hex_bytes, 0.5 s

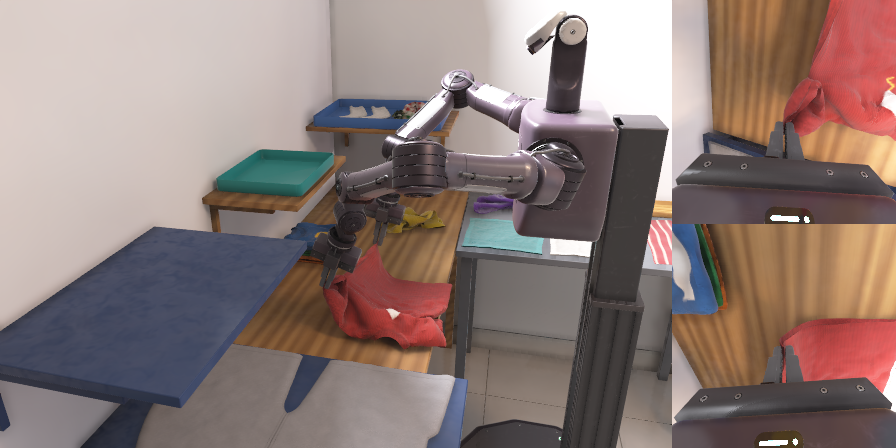R 104 712 1557, -20 98 -1, 94 19 -30, 5. L -47 686 1259, -30 93 19, 91 35 -24, 3. Base. Camera 1624, -1 39 92, 100 3 0

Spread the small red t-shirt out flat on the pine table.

8286C59DA8B680280EF017CB6C9A839267F9802F55800800800
